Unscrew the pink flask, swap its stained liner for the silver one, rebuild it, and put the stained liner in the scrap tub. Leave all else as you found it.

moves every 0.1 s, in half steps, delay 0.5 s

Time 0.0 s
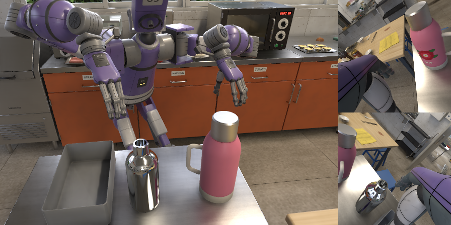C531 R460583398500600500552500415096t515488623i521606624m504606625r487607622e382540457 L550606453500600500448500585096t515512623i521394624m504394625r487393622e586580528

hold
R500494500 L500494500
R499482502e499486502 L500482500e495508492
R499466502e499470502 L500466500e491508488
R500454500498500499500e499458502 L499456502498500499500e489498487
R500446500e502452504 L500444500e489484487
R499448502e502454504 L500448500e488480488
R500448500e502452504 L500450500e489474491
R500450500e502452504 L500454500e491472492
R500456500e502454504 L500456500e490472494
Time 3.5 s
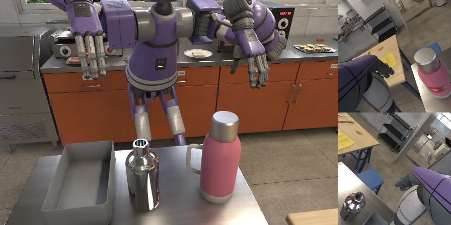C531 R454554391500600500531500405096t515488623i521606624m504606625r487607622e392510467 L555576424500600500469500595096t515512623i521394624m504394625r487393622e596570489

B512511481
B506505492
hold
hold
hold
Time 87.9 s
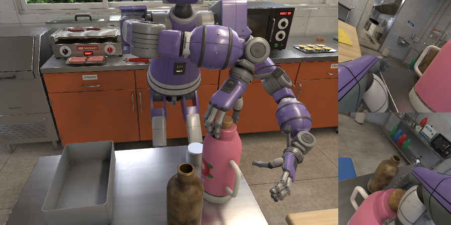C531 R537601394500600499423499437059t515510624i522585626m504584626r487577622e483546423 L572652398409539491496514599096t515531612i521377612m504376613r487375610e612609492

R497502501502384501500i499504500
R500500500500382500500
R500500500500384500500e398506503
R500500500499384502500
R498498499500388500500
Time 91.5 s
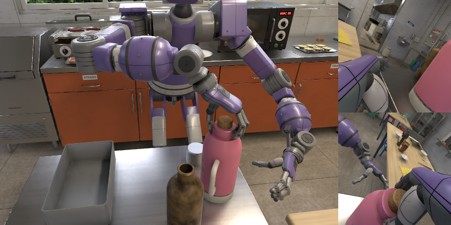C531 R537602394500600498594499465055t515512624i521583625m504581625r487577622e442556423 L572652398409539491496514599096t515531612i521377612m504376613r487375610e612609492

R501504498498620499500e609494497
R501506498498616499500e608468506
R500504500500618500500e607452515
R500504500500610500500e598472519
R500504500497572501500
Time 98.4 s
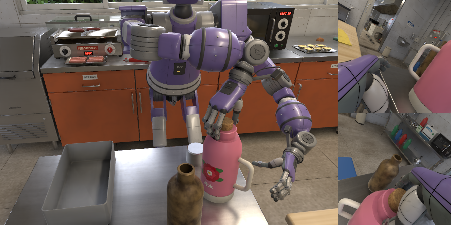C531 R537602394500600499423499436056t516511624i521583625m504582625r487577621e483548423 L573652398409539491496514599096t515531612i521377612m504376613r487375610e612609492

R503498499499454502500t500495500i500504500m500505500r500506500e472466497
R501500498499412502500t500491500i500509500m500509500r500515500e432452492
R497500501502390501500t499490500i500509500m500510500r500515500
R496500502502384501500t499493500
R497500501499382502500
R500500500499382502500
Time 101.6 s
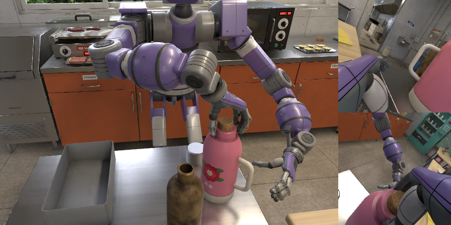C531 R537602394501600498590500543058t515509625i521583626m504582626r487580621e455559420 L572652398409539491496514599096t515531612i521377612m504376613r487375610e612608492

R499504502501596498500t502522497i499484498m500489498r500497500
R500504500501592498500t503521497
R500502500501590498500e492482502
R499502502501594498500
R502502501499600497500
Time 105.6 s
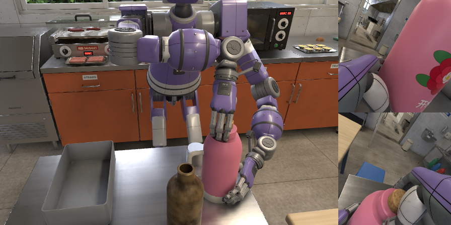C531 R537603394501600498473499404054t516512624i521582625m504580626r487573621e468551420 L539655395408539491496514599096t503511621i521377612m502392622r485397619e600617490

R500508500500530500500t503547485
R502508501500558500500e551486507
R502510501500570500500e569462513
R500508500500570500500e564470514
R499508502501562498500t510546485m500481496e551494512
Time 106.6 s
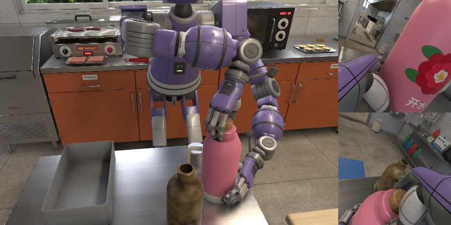C531 R537603394501600498431499427054t508513624i522581626m505582626r487574622e479546422 L538655395408539493497513599096t500511621i521377612m502391623r484396619e601616489

hold
R502508501503506499500t522548484m498480496
R502508501503516499500
R502508501501528498500t523549483
R502508501501532498500
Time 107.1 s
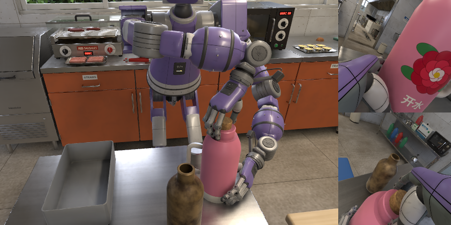C531 R537603394500600497420498440054t506512624i523580626m506582625r487573622e485547424 L538655395408539494499513599096t499511621i521377612m503391623r484397619e601616489

R504508500501528498500
Lt495464502r501514501
hold
Rt520549483m499481496r500499500 Lt496468502r501513501
Lt496470502r501514501
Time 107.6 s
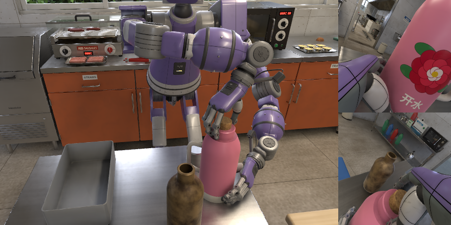C531 R536603394499600498414498448054t510512624i523581626m504581625r487572621e486547424 L539655395408539494499513599096t498510621i521377612m502394623r484401620e601616489

Rt517543487i497476495m499485497 Lt496472502r501515500
R504510498t516535493i496484497m499487498r500500499 Lt496472502
Rt514511501i499507498m499503498r500505501
Rt508479499i500532491m500528494r500525498
Rt508453485i500544484m500539489r499542492
Rt500450482i499536485m501538487r501547485
R501506498t497469485r501531487
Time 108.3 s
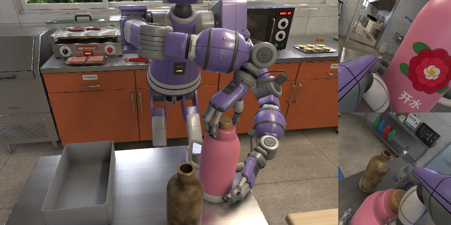C531 R536602395498600498411498454054t511512624i523581625m504581625r487572621e488548425 L540654395409540493498512599096t498509621i521377612m502397624r484404621e602616489

Rt496489490i499507495m501510494r502516492
Rt498497496m500505496r500509495
Rt499502502i500498502m500497503r500500502 Lt495479502m500506501r501510500
Rt500504504i500495504m500495504r500495504 Lt498493501m500502500r500503500
Ri500494504 L499508502t500501500m500499500r500499500
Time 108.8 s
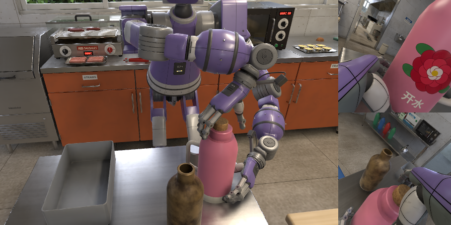C531 R537604394500600498410499456096t519475617i522623612m503618616r486612615e488549424 L539655395409540492497513599096t499509622i521377612m502397624r484405621e601616489

R500490500t500504503i500497502m500499500 Li500498499m500499500r500499500
R500478500t500507504i500497502m500498501e499482502 L502504501t499501499i500497498m500498500r500498500
R500464500t500499500i500500501e502466504 L517500503t497502499i500496497m500498500r500498500
R501458498t500502501i500499500m500499500e503458507 L541498506t498505497i500496496m500493499r500493500
R501454498t500512506i500492504m500495502e500460507 L570494507t505515493m501485492r502484497
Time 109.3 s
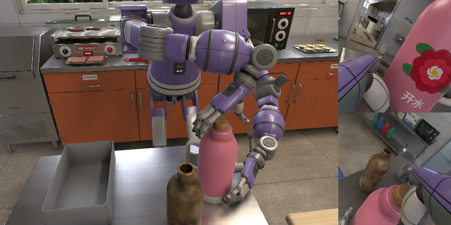C531 R537604394500600498410499457096t515467610i521626610m504626613r488626609e488549424 L539655395409540492497513599096t500509622i521377612m502397624r484404620e601616489

R500456500t500501501i500499501m500501500e500464507 L590486509t510524487i500498498m501483490r503480493
R499464502t500508504i500495503m500498501e499472506 L588468508t509517490m502487491r503480490
R500474500t500493496i500504499m500502500e501480505 L578452506t508508496r502487492
Re500488504 L558452504t507501500
R500498500 L537462504t505498501
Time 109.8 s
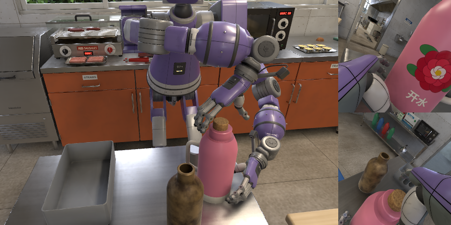C531 R537597394500600498410499457096t515471613i521623613m504622614r488623611e488543425 L543655395409540491497514599096t501512621i521373609m502393623r484401621e602616490

L518478501t501498500
Lt499499500
hold
hold
hold
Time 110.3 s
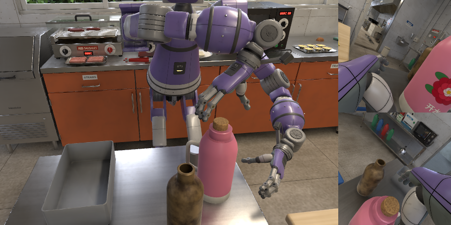C531 R537589394500600498410499457096t515474615i521621614m504622615r488623611e488537427 L563647397409540491496514599096t513533612i521371607m504376613r487376610e612609494

R482500487499494495500 L505492503497506493500t500498501i500502502m500502502r500504503
R462498470495486488500e436480486 L513484505495510488500t500493505i500508507m500508507r500509506
R435498452491478483500e398468484 L524472507491516480500t500489507i500512510m500512509r500513509
R422498447491474480500e380474487 L527468509488522477500i500512509m500512508r500512508
R415498440490470478500e363490491 L533462515486524476500i500513508m500512506r500511506
R412498436490468478500e361504499 L533462519488524474500t500497501i500513508m500506503r500506503
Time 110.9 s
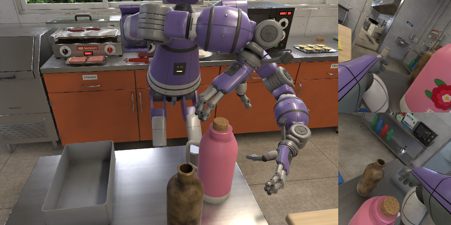C531 R537589394500600498410499457096t514472614i521622614m504622615r488623611e488536427 L566644397409539491497514599096t515531612i521371607m504375613r487375610e614608495

R414496437488468477500e362518509 L531462523486524473500t500497501m500505502
R415498440488470477500e369530518 L526468527488524474500t500494503i500505503
R412500436488470477500 L519470530488526474500t500497501i500503501r500501500
R416500438490470478500 L507472535488526474500t501484503i499512503m500507501
R419504440490468478500 L491478543486524473500t501497501i500501500m500500501
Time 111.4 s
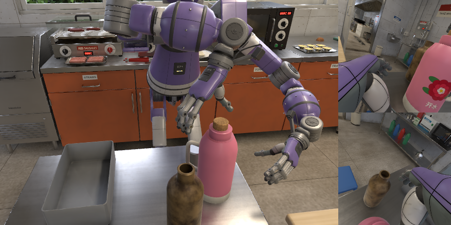C531 R522589383516599493421508440096t514472614i521622614m504622615r488623611e463532423 L572638400416554501514521597096t515520619i521385618m504389623r487390620e619600493

R428508446488468477500 L472488551486524473500t500491503i500505502m500503501
R440518453489468475500 L450500557488524474500t500505500i500494498m500497499
R453528461489470475500e447536531 L432506560488524474500m500498499
R467538469488470477500 L422510561488524474500
R478542475488470477500 L419510561488524474500
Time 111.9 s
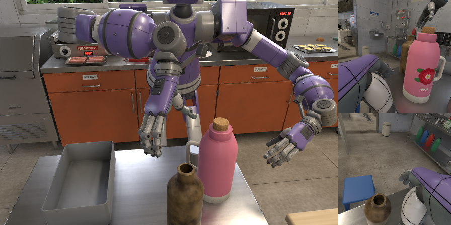C531 R501588366537592491443515419096t514472614i521622614m504622615r488623611e431539428 L578630407432573510541526588096t515512622i521397625m504395625r487394621e625591495

R487548483488470477500 L418510556486524476500
R494554487488468477500 L417510551486524476500
R502564492488468477500 L412510543488526474500e485520466
R510564494488470477500 L412510531488524474500
R515570498488470477500 L406512517486524473500
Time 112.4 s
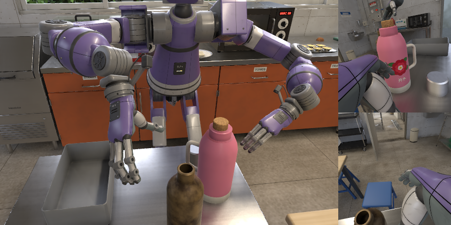C531 R487593355557582497472516405096t514472614i521622614m504622615r488623611e415549436 L566630422455588512564523573096t515511623i521395624m504394625r487394621e630584501

R516566500490470478500 L407512503488524474500
R515556502490476482500 L414510493488522477500
R512540503492482486500 L424512487489518479500
R508522502 L445522486492512486500
L468528488495508492500
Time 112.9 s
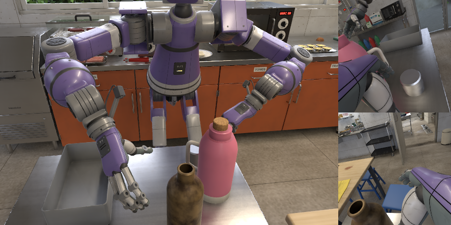C531 R487607353573568507502509400096t514472614i521622614m504622615r488623611e413564438 L544633434478597508582514555096t515512623i521395624m504394625r487394621e627587495

L488520493
hold
L500502500500500500500
hold
R502500501t501503502i500496503m500498502r500498502 L500504500t500495501m500504500r500503500
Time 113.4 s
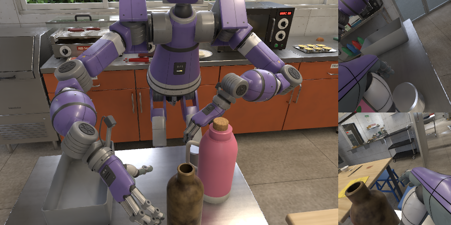C531 R490619353579558517521500402096t514472614i521622614m504622615r488623611e421581437 L525637433499600501592501539096t515512623i521395624m504394625r487394621e612600477

R520504505t501507505i500493505m500492506r500492506 L500524500i500502501m500505500r500505500
R543510509t500511506m500490507r500489508 L502546501m500505500
R568518515500498500500t500508505i500493504m500495503r500495504 L502556501
R580520517i500498501r500496503e525504485 L501554498i500503501
R572518515t500503500i500492503m500497500e523500485 L500536500i500503500
R554512511497500501500t500494496i501498501m500498501 L500512500i500503500
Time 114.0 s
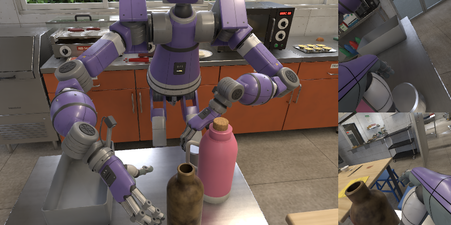C531 R491619353579558517521500402096t515472614i521622614m504622615r488622611e421581437 L523640432500600500593500538096t515511623i521395624m504395625r487395621e610602476

R529508506t500499499i501498501m500497502 Li500501500
R511502502t500505502i500498501m500500501
R500500500t500524506i499488503m500494500
Rt500500501i500501500m500500501
Rt500499500i500500501m500497502r500496502 Lt500496500i500503500m500503500r500504500
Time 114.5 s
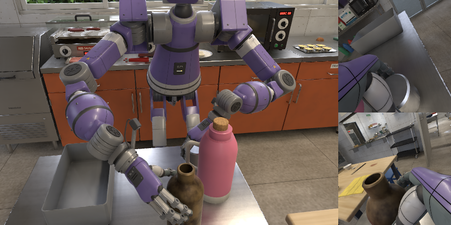C531 R506623357579558518522500402096t515483620i521613620m504614620r488613619e425582435 L523652431500600500593500538093t515507624i521399625m504400625r487399621e608605479

Rt500507502i500494504m500492504r500490502 Lt500490500i500509500m500509500r500509500
Rt501524504i500483506m500487504r500489502 Lt500487500i500512500m500513500r500513500
Rt500496499i500501500m500500501r500498501 Lt500487500i500512500m500513500r500513500
Rt500490497m500500499r500497500 Lt500487500i500512500m500512500r500513500
Rm500496499r500493500 Lt500497500i500501500m499500500r500505500
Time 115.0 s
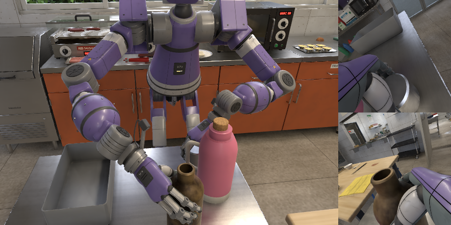C531 R510624357579559517522499402096t515494623i521604623m504609622r488612619e426582434 L523652432500600500593500538092t515507624i521399625m504400625r487399621e608605479

Rm500489500r500488500 Lt500486500i500505500m500501500
Rt500498499m500487500r500488500 Lt501474498i500510500m500504499
Rt500502501i500497501m499500500r499500500 Lt502467496i500517500m501509499
Rt500508503i500494502m500501500r500503500 Li499518499
Rt500510503i500493502m500502500r500503500 Li499520499m500511499
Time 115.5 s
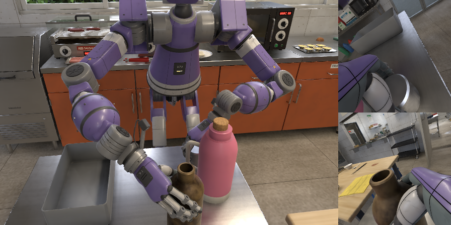C531 R510623357579559517522499402096t515488622i521606624m504604626r488604622e426582434 L523652432500600500593500538068t515495624i521412625m504413625r487415621e608605479

Rm500499500r500499500
Rt500507502i500495501m500498500
Rt499511504i500488501m500490500r500498500
Rt499512504i500488501r500497500
R500496500t499516504 L500496500t502467495i499521499m501512499
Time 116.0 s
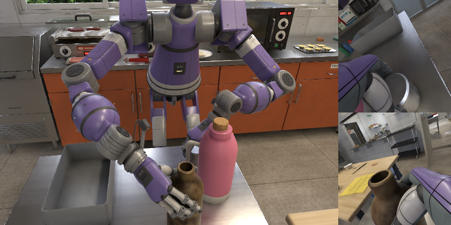C531 R510624358579559517522499402096t515486621i521603625m504595625r487595622e426582434 L523652432500600500593500538066t515492624i521410625m504411625r487417621e608605479

R500480500500498500500t500521505i500495501r500498500 L500474500t502465493i499523498
R497460501498496503500t500521505i500494501m500489500r500497501 L501448498
R491450504491492507500t501520504i500493501m501488499 L498414499r500501500
R485456510486486512500t500520504i500490501 L498392499e510460464
R478464513481480517500t500521504i499489501m501486499r501497500 L498380499
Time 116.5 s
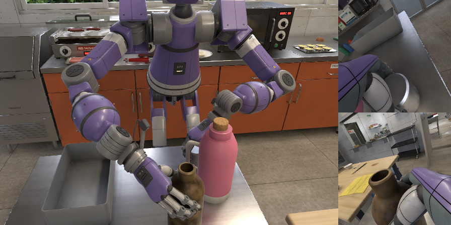C531 R510624357579559517522499402095t515486622i521596626m504595625r488595621e426582434 L523652432500600500593500538066t515492624i521411625m504411625r487417621e608605479

R477472512477478519500 L500380500
R476484514474478520500t500522504i499489501m501486499r501496500 L500380500
R477488515474476520500 L499378497
R476488516476476521500t499524504i500488502m501485499 L504380486
R477490515476476521500t499526504i500487502 L506386474
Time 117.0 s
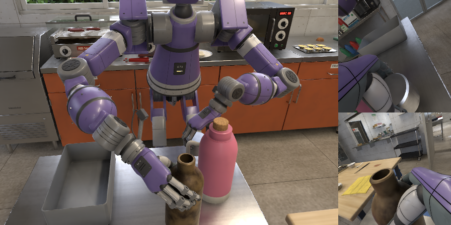C531 R508616359575563518527496404091t515491624i521597625m504596626r487595622e424577434 L523636431500600500592500538066t515491624i521410625m504411625r487417621e610600475

R476492516474476520500t499527504m501484499r501495500 L513390454
R476494516476476521500t499528504i500485502e484484507 L519404437
R475492515476476521500e484484507 L525424419
R476492516476476521500t499530503i499483501m501483498e483484509 L528440405
R473494519477478519500e478486513 L531460397
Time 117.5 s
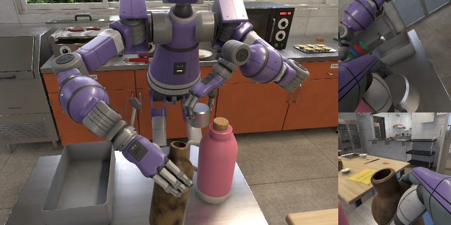C531 R502612362559579517548483414091t515490624i521596625m504596626r487595622e419574435 L524605430500600500593500538066t515491624i521411625m504411625r487417621e609588462

R472494520474476520500t499532503i499482501m500482498r500494501 L531476397
R470494519474476520500 L525496415
R469496521476476521500t499532503i500481501m501481498r500493501 L519512441
R465498524476476521500 L509532468
R461500526476476521500 L504544489
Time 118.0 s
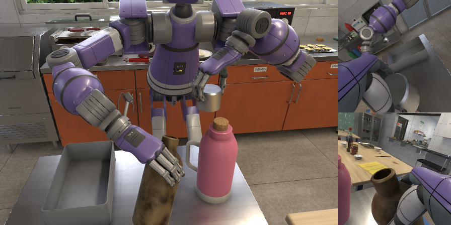C531 R495611366540591509569476431090t515491624i521596626m504596626r488595622e415570437 L529582413500600500593500538066t515491624i521410625m504411625r487417621e605574451

R458502528474476520500t498534503r501495500 L501532498
R451504531474478520500 L502514501
R440510539476478521500
R430516544476476521500
R419520550476476521500
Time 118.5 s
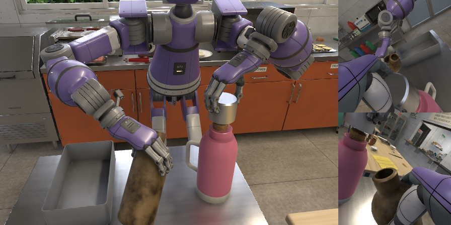C531 R486611371523597495585477453088t516492624i521595625m504595626r487594622e409568442 L534582394500600501593500538066t515491624i521410625m504411625r487417621e600572447

R413522553474476520500
R407524554476476521500t498533503i499481501m500481498
R407524554476476521500
R410524554476478521500
R410526554474476520500
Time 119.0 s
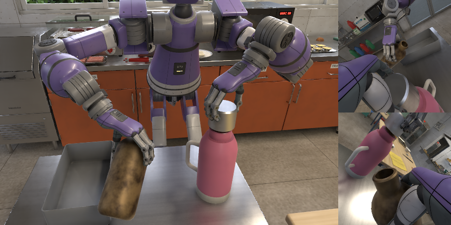C531 R472613379509597476596486476088t516492624i521595625m504595626r488594622e400566452 L535586394500600500593500538066t515491624i521410625m504411625r487417621e601574448

R410526554474476520500
R412524550476478521500
R430518540481482517500t497532503
R450514529487486511500
R472506516491492507500
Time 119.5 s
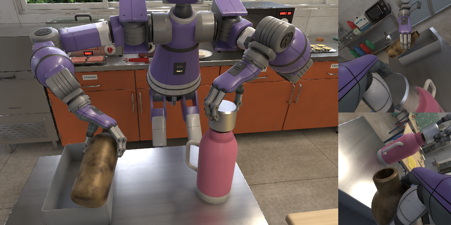C531 R448619392499590457600500498088t516492624i521595625m504595626r488594622e388561473 L534586394500600500593500538066t515491624i521410625m504411625r487417621e601574448

hold
hold
hold
L499512502497500501500
L501524503
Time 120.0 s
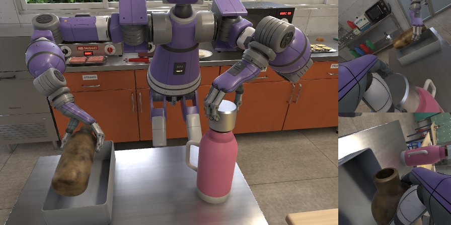C531 R429624402496580440598516514088t515492624i521595625m504595626r488594622e385552488 L534586394500600500593500538066t515491624i521410625m504411625r487417621e601574448

Rt497531503i500480501r500494500 L501534503
L502534501m501513498
L500532500
L500522500
L499514502
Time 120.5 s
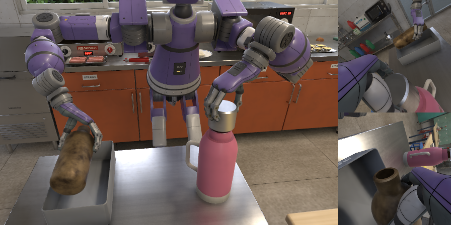C531 R427625403495579440597517515088t515492624i521595625m504595626r488594622e384552489 L534587394500600499593500538066t515491624i521410625m504411625r487417621e601575448

hold
hold
L502498501t502473497i499518500m501510499
Lt501491500i500506500m500503500
L500498500t500501500i500499500m500499500r500499500
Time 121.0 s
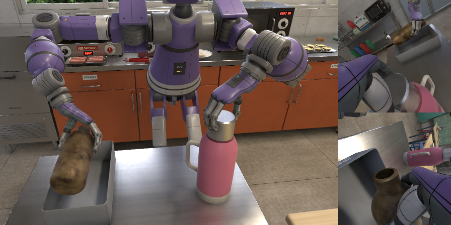C531 R427625403495580440597517515088t515492624i521595625m504595626r488594622e384552489 L534595394500600499593501538066t515492624i521411625m504411625r487417621e602579451

R500502500 L500498500t500501500i500499500r500498500
R501522503498502499500 Lt500501500i500498500m500498500r500497500
R502544504 L500494500t500501500i500498500m500498500r500497500
R501564503 L500476500t500506500i500494500m500494500r500493500
R500572500497500501500 L500454500t500512500i500490500m500489500r500487500e501470491
R500568500 L505436503t500515499i500486498m500485499r500483500
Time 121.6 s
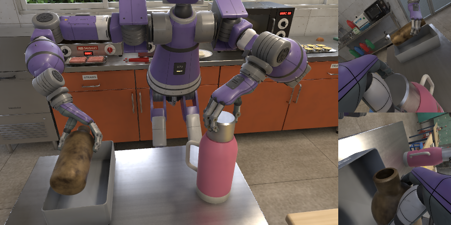C531 R427625403495580440597517515088t515492624i521595625m504595626r488594622e384552489 L534595394500600499593501538069t515494624i521409625m504410625r487417621e602579451

R502558501 L514428511i500491498m500489500
R502546501 L538444527i500497499m500496500r500492500
R499536502 L562466541i500501501m500501501r500497500
R500532500 L582482553i500502501m500502500
R502528501 L592486561
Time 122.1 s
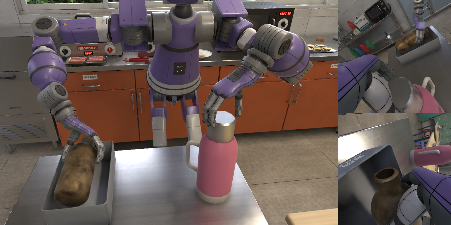C531 R427639403495579439597517515088t515492624i521595625m504595626r488594622e385555485 L535589394500600499593501538088t515503625i521400625m504401626r487406622e602576450

R502518501 L593488562
L586490558
Rt499531503r500492501 L569492548
L550494534
L525498517
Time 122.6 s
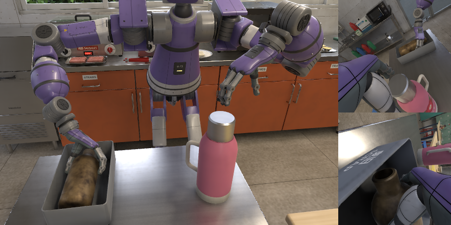C531 R427650403495579439597517514088t515492624i521595625m504595626r488594622e386560481 L548578404500600498592501538096t515511623i521396625m504395626r487395622e610571455

L509500505
hold
hold
R500500500503500499500t499523503i499485501m501485499r500495501
Rt499508502i500495501m500495500r500498500
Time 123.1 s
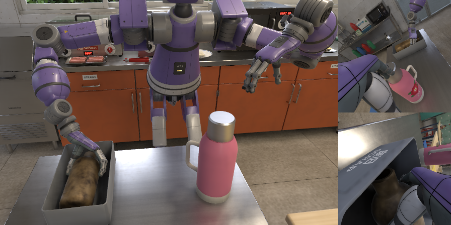C531 R428651403495578438597518514088t515492624i521595625m504595626r487594622e386562480 L566576416499600498593501538096t515511623i521396625m504395625r487395622e623571471

R500498500t500499500i500501500m500501500r500501500 L500500500
Rt500499499i500501500m500502500
Rt500500499i500501500m500502500r500502500
R500494500t499499499i500501500m500502500r500503500
R499474502t499495497i500506500m500506500r500507500
R499450502t499493497i500512498m500510499r500511499
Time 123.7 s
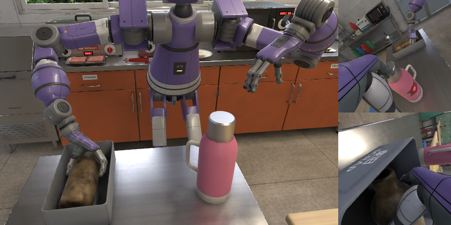C531 R428652403495579439597517514089t515491624i521595625m504595626r487594622e386562480 L567576416500600499593501538096t515511623i521396625m504395625r487395622e624570472

R500422500t500495498r500510499
R500400500t500498500i500504499
R498388508503502499500t500501501m501502499e493464551 Le500502500
R498386520504506498500t500503502
R496396537508510495500
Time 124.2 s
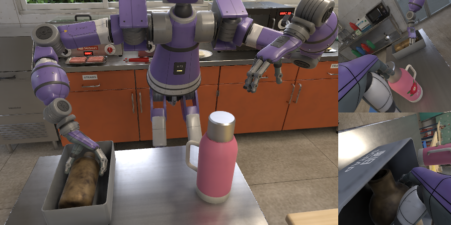C531 R428649403495579439597517515096t515488622i521600625m503599626r487599622e386560481 L567576416500600499593501538096t515511623i521396625m504395625r487395622e624570472

R493410551510512494500
R494428550510512494500
R496448537509510496500
R498476520507506497500
R499492506
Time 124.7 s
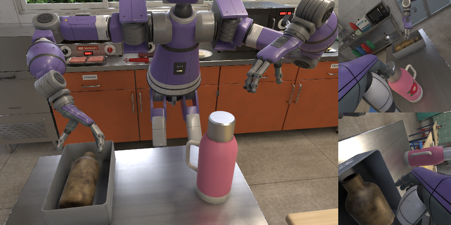C531 R427624405494580440598516513096t515484621i521608623m504608625r487609621e384551492 L567576416500600499593501538096t515511623i521396625m504395625r487395622e624571472

hold
hold
hold
hold
hold
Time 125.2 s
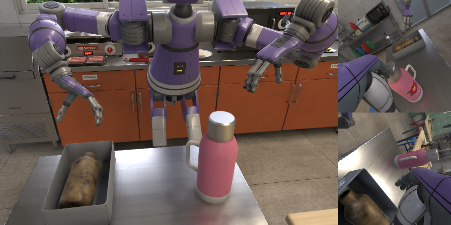C531 R426608416492584447599512505096t515486622i521608623m504608624r487609621e385544505 L567576416500600499593501538096t515511623i521396625m504395625r487395622e624571472

hold
hold
hold
hold
hold
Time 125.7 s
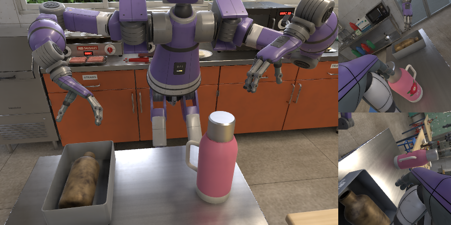C531 R426608416492585447599512505096t515486622i521608623m504608624r487609621e385544505 L567576416500600499593501538096t515511623i521396625m504395625r487395622e624571472

hold
hold
hold
hold
hold
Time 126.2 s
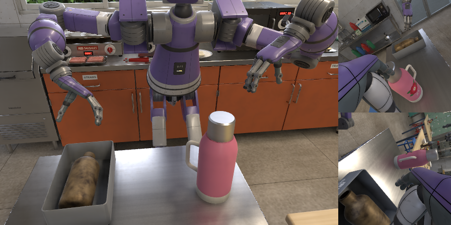C531 R426608416492585447599512505096t515486622i521608623m504608624r487609621e385544505 L567576416500600499593501538096t515511623i521396625m504395625r487395622e624571472

done
